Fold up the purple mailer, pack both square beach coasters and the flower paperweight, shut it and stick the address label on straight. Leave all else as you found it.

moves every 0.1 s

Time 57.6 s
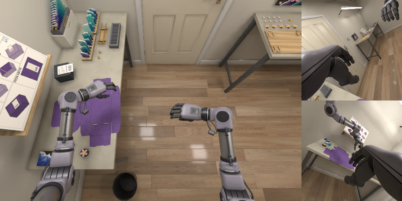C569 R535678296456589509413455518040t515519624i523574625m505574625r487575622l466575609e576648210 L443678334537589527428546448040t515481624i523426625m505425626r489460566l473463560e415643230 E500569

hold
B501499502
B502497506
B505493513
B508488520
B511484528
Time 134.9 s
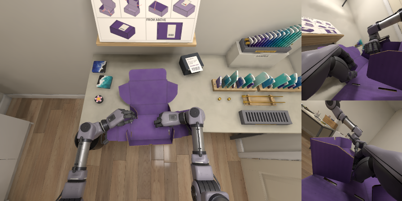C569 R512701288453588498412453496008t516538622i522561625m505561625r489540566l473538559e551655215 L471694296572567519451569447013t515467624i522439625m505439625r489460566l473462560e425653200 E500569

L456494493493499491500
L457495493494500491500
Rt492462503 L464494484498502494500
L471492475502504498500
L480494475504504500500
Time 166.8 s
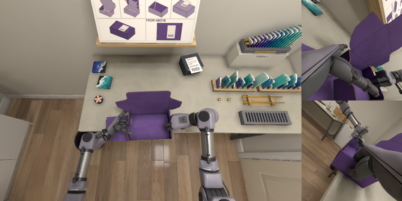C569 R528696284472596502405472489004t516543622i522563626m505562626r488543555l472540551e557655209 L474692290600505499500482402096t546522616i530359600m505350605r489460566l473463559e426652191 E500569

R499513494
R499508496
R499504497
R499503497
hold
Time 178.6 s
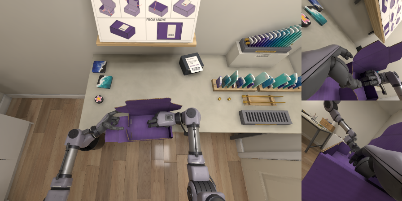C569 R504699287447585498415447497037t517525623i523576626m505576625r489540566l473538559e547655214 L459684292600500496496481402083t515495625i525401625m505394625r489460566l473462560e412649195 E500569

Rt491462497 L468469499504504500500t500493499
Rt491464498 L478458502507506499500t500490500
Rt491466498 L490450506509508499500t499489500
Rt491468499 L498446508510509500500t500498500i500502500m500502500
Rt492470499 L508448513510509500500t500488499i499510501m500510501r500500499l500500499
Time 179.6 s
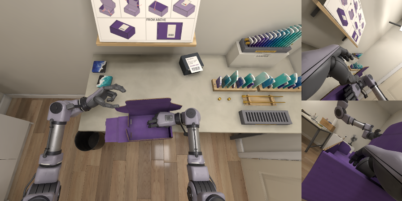C569 R505699287447585498415447498035t516526621i523576626m505576625r489540566l473538559e547655214 L466643306595506468467513406056t515479624i524412626m505404625r489460567l473463560e405646215 E500569

Rt494477501 L533491512504503500500i499511500m500511500
Rt494478501 L531497505502501500500i499511500m500511500
Rt494479502 L522500501i499511500m500511500
R499508497500500500500t498481502 L515500500i500505500m500511500
R499508496t499482502 L508501498t500504500i500504500m500511500
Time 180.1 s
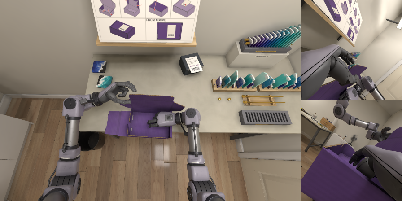C569 R505700288448585499415448497037t512524620i523576626m505576625r489540566l473538559e547655214 L478641308594506466465516408040t515479624i523426626m505422625r489460567l473463560e420651221 E500569

Rt500482502 Lt501489498i499507499m500505499r500500498l500500498
Rt501482502 L499501499t500501500i500501500m500501500r500500499l500500499
Rt502482503 Lt500499500m500502500
Rt503482503 Lr500500501l500500501
Li500499500
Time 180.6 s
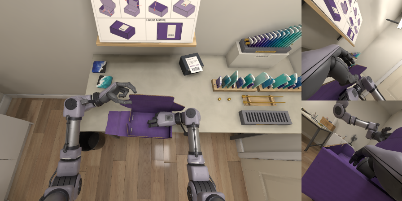C569 R505700288448585499415448497037t513524620i523576626m505576625r489540566l473538559e547655214 L478641308594506466466516407036t515478624i523428626m505427625r489460566l473463559e420651221 E500569

Rt503482503 L499501498
Rt504482503 L498501498
hold
Rt504482503
Rt504482503
Rt505482502
Lt500498500i500504500m500503500
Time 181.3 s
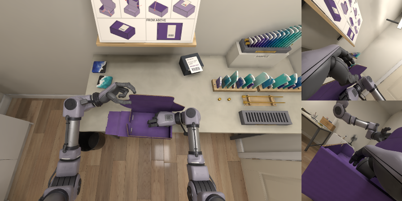C569 R505700288448585499415448497038t515524620i523576626m505576625r489540566l473538559e547655214 L477641308594506466466516407036t515478624i523428626m505428625r489460566l473463560e420651220 E500569

Lt500496500i499506500m500505500
hold
Rt505483503 Lt500497500i499506500m500505500
Lt500497500i499506500m500505500
Li499506500m500505500
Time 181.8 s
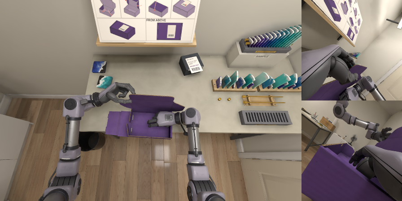C569 R505700288448585499415448497038t516524620i523576626m505576625r489540566l473538559e547655214 L478641308594506466466516407022t515473624i522437626m505435625r489460566l473463560e420651220 E500569

Rt506483503 Lt500497500i499506499m500505500
Lt500497500i499506499m500505500
Lt500496500i499506500m500505500
Rt505483503 Lt500496500m500505500
Lt500496500i500505500m500505500
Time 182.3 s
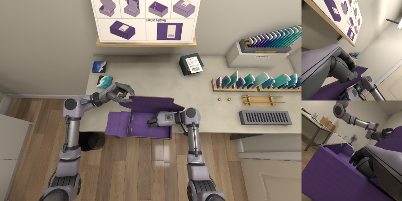C569 R505699288448585499415448497037t517524620i523576626m505576625r489540566l473538559e547655214 L478641308594506466466516407010t515469624i521445626m505443625r489460566l473463560e420651220 E500569

Lt500496500i500505500m500505500
Lt500496500m500505500
Lt500496500m500504500
Lt500499500i500503499m500501500
Lt501489496i499508497m500504497r500500498l500500499
Lt502478491i499514494m500509494r500500497l500500497
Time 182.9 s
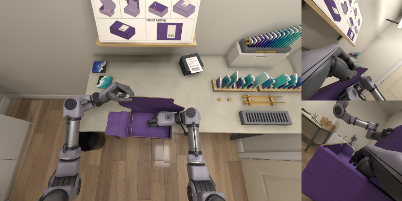C569 R505699288448585499415448497037t517524620i523576626m505576625r489540566l473538559e547655214 L478641308594506466466516407000t515464624i521449626m505450624r489460565l473463559e420651220 E500569

Lt504471486i499517492m500512492
Rt504482503 Lt503472487i499518492m500510494r500500497
Lm500511494r500500497l500500498
Ll500500498
Lr500500497l500500498
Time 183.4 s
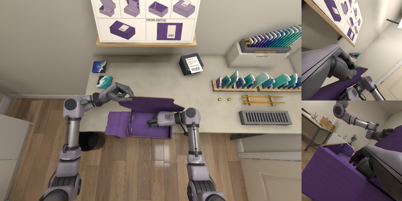C569 R505699288448585499415448497037t517524620i523576626m505576625r489540566l473538559e547655214 L478641308594506466466516407000t515463624i521450626m505451624r489460561l473463555e420651220 E500569

Rt504481503 L500502498501500500500t504472487l500500498
L500502499503500500500
L500502500507500500500m500510494r500499497l500499498
L500502501512501501500
Rt503480503 L499503502516501501500
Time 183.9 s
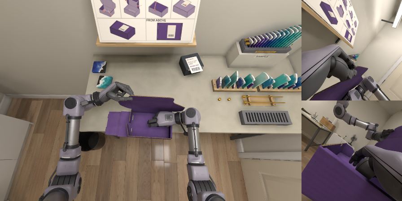C569 R505699288448585499415448497037t517524621i523576626m505576625r489540566l473538559e547655214 L478641309594511467466527410000t516463624i521449626m505452623r488459557l473462553e420651221 E500569

L499504502518500501500i498518492m500509495r500499499l500499498
L499505503518500501500
Rt503479503 L499508504518500501500t500472487i498520491m500507496r500498499l500499499
L500510506518500501500
Rt502478503 L499512507519500502500t497474488i498523490l500499500
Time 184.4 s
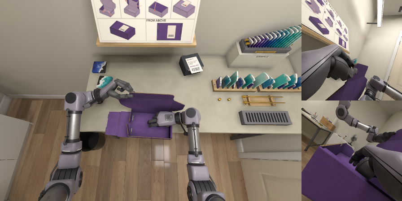C569 R505699288448585499415448497037t517524621i523576626m505576625r489540566l473538559e547655214 L478643313594521473466555423000t521460623i521445627m505454622r488457556l472461551e421650226 E500569

L499515507519500502500i498525489m500505497
Rt502477503 L499516506518500502500t497476488i498523490m500507495
Rt501476503 L499518503518501502500
Rt501475502 L499519501518501503500
Rt500473502 L498519498518501502500t493484491
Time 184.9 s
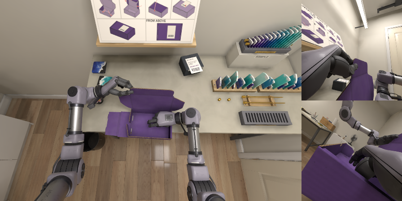C569 R505699288448585499415448497036t518525622i523576626m505576625r489540566l473538559e547655214 L478647318594529482466576445000t529449619i522437629m505460618r488457556l472460551e422648234 E500569

Rt499472501 L498519497518501502500
Rt499471501 L498520496518500503500
Rt499470501 L498521495518500503500t489490496i497530489m500501501
Rt498470501 L498523494517501503500
L498524494517501503500
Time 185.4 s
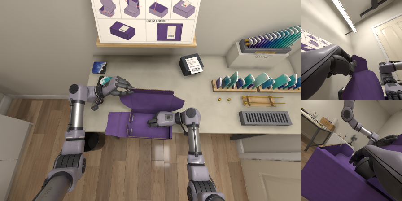C569 R505699288448585499415448497038t518523623i523576626m505576625r489540566l473538559e547655214 L477651319594534493465589472000t531440615i522430629m505461619r488457556l472460551e423647238 E500569

L499523494518501502500
Rt497470500 L500524492517501502500i497540487m500503498
Rt496470500 L500524491513501503500
L500522491509502503500
Rt495470500 L500521490504502503500
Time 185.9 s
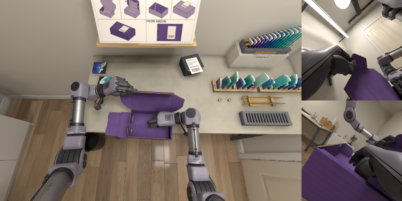C569 R501696289448585498415448496039t518523623i523576626m505576625r489540566l473538559e544652214 L473650321594535504465594496000t530439615i523427629m505458620r488457556l472460551e422642241 E500569

Rt494471500
Rt494472500
Rt494473500 L501519487498501503500
Rt494474500
Rt494475500 L501519488
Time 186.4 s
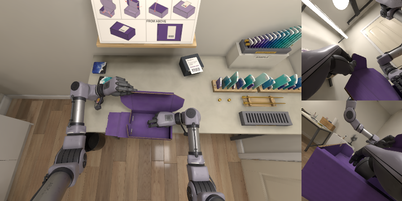C569 R501696288448585498415448496038t517523622i523576626m505576625r489540566l473538559e544652214 L473650321593535505465594497000t530440615i523427629m505457621r488457556l472460551e422642242 E500569

Rt494476500
Rt494477501 L501518488t495497499i498524496m500505498
Rt494478501 L501517487495501502500t498499500i499507500m500501500
Rt494480501 L501514486491501502500t500501500i500499500m500499500
Rt495480501 L501506487488501501500
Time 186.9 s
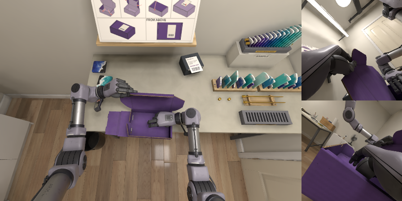C569 R505699287448585499415448497037t513524620i523576626m505576625r489540566l473538559e547655214 L477655318593536500464593490000t531440615i523423630m505458620r488457556l472460551e424645241 E500569

Rt498481501 L501496492486501501500t500501500i500502500m500498500
Rt500482502 L501492493484501500500t499502500i500502500m500498500
L499489492483500500500t499503500i501494499m500496500
Rt501483502 L494487492483500499500t495515504i500497497m500488502r500502504l500501503
Rt502483502 L488489491485500499500t487526506i500500495m500483504r500503506l501502505
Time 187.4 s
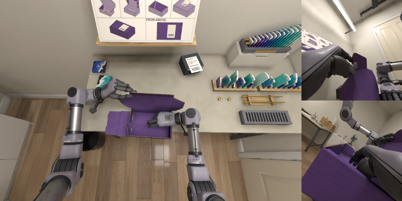C569 R505700288448585499415448497037t513524619i523576626m505576625r489540566l473538559e547655214 L476650315593535489464586464000t529451618i523424629m505449622r488458557l472461553e422647234 E500569

L482492491488500499500t485533507i500504495m500481504r500502507l501502506
Rt503483503 L479495492491500500500t490524504i500501498m500484503r500501506
L476497493t495513502m500489501r500500504l500500503
Rt503483503 L476500493t499503500i500500501r500500503l500500502
Rt503483503 L482504492500499501500t499500500i500501500m500497500
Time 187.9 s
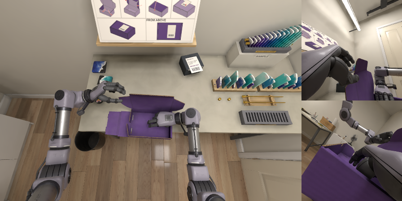C569 R505700288448585499415448497038t515524619i523576626m505576625r489540566l473538559e547655214 L464648311593534486464582455037t516479624i523426626m505429625r489460565l473462559e411646230 E500569

Rt503483503 L487509487501497502500
Rt504483503 L485516477502494505500
L481524468502491508500
Rt503483502 L480529463503489509500
L481531460503488509500
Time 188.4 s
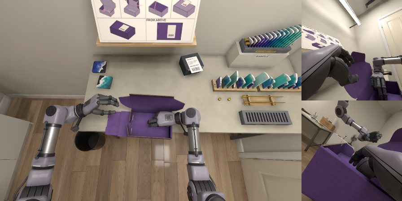C569 R505700288447585499415447497038t516524620i523576626m505576625r489540566l473538559e547655214 L456659298589545501461579453036t515479624i523427625m505428625r489459566l473462559e400643213 E500569

L481532460503489509500
Rt504484503 L481533461503489509500
Rt504485503 L481534462504489510500
L481534461504488510500
L481533462503488510500
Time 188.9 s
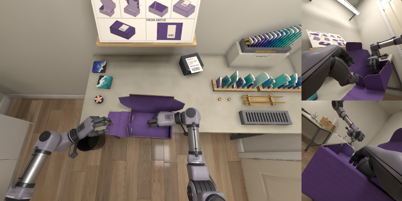C569 R505700288448585499415448497037t516524619i523576626m505576625r489540566l473538559e547655214 L445676280578559522458575450036t515479624i523427625m505428625r489459566l473462559e387632190 E500569

Rt504485503 L481533461503488511500
L481533461504488511500
L481532462504488511500
L482531463504488510500
Rt504484503 L484529465503489509500
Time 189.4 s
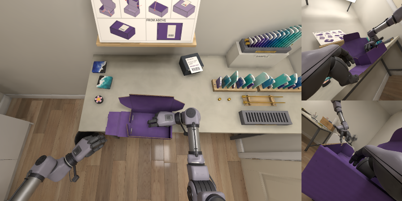C569 R505700288448585499415448497037t516524620i523576626m505576625r489540566l473538559e547655214 L435693262559569542456571445036t515479624i523427625m505428625r489459566l473462559e382622175 E500569

L489522474502492507500
L493514484501495505500
L497506493
Rt503483504 L499502496
hold
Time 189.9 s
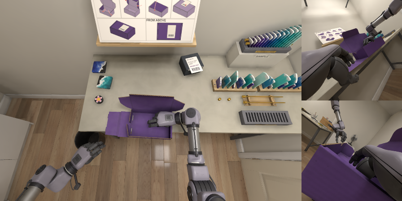C569 R505699288448585499415448497036t517525620i523576626m505576625r489540566l473538559e547655214 L432698256552572547455569443036t515479624i523427625m505428625r489459566l473462559e384621170 E500569

Rt503482504
hold
Rt503479503
Rt502478503
Rt502477503
Rt502476503 L500499497
Rt502475503
Rt501474503 L499500498
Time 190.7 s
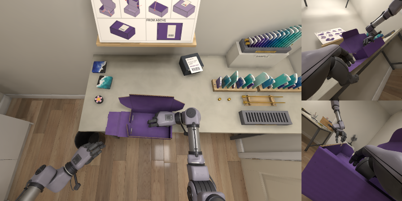C569 R505699288448585499415448497036t517525622i523576626m505576625r489540566l473538559e547655214 L433698256552572546455569443036t515479624i523427625m505428625r489459566l473462559e383620170 E500569

Rt501473503 Lt503499500i500496500m500502500r500504499l501503499
Rt501472502 Lt515488501i501485501m500507502r500502495l500501496
Rt500470501 Lt515486500m500513495r500502494l500501495
Rt500469501 Lt514484499i501485500m500513495r500500494
Rt500468500 Lt513486496i501485498m500513494l500500499
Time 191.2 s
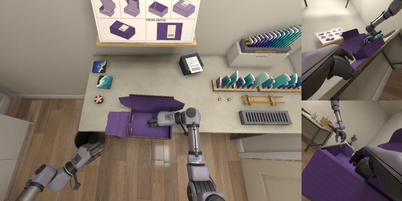C569 R505699288448585499415448497037t517525624i523576626m505576625r489540566l473538559e547655214 L432698256552572546455569443023t532464624i524410626m505441621r489462559l473464554e383621170 E500569

Rt499467500 Lt512491497i501485498m500512493
Rt499466499 Lt512495497i501485497m500512493
Rt499466499 Lt512498497i501486496m500511492
Rt499465499 Lt511499496i501486494m500511491
Rt499466499 Lt511499496i501487494m500510491
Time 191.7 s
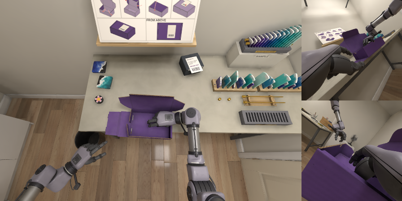C569 R505698288448585499415448497038t517523623i523576626m505576625r489540566l473538559e547655214 L432698256552572546455569443019t551457619i527386620m505460609r489462559l473464555e384621170 E500569

Lt511499496i501488494m500509491
Lt511499495i501488493m500508490
Rt498468499 Lt511498495i501490494m500508490
Rt498469499 Lt510498494i501492494m500507489
Rt498470499 Lt510498494i501493495m500505491
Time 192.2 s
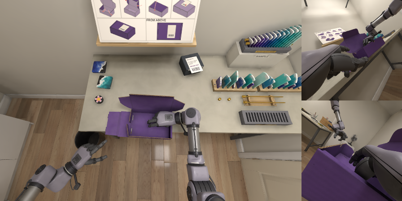C569 R505699288448585499415448497038t516523623i523576626m505576625r489540566l473538559e547655214 L432698256552572546455569443018t568455611i529370611m505472594r489462559l473464555e384621170 E500569

Rt499472499 L501505498t510498493i501495495m500502492
Rt499473500 L502512499501499501500t509497493i501494494m500501494
Rt499474500 L504526500502498502500t508496492i501494494m500500495
Rt500476501 L506540501502498503500t507495492i501492492m500499496
Rt500477501 L508550502502497503500t506495492i501493493m500499496
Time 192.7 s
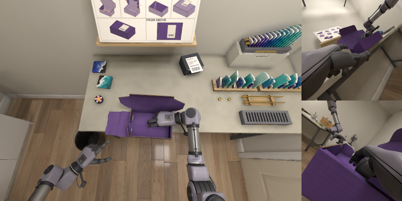C569 R505699288448585499415448497038t516523621i523576626m505576625r489540566l473538559e547655214 L434710257549572550455570444018t582449599i530360601m505473584r489462559l473464555e392629170 E500569

Rt500479501 L509554503502497503500t506495491m500499496
Rt501479501 L510547505502498503500t506495491m500499496
Rt501480501 L512537510501498503500t506495491i500499498m500498496
Rt501481502 L513523514t505495491i500498497m500498496
Rt501482502 L513510517t505496491i500499499m500498496
